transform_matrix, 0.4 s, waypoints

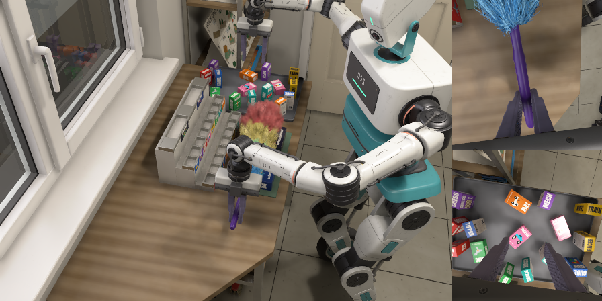R 317 -567 158, 0 0 -100, -90 45 0, 67. L 553 147 65, 7 10 -99, -90 43 -2, 16. Base. Camera 784 1121 1255, -15 -72 -67, -98 21 -1
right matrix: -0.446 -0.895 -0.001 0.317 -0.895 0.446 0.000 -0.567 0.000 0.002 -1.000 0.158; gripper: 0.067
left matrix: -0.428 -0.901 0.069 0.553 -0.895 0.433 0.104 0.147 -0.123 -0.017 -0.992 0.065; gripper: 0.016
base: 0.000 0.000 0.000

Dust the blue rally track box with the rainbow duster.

right matrix: -0.446 -0.895 -0.001 0.316 -0.895 0.446 0.000 -0.567 0.001 0.001 -1.000 0.158; gripper: 0.038
left matrix: -0.436 -0.898 0.066 0.497 -0.890 0.440 0.114 0.177 -0.131 -0.009 -0.991 0.064; gripper: 0.000
base: -0.001 0.000 0.000
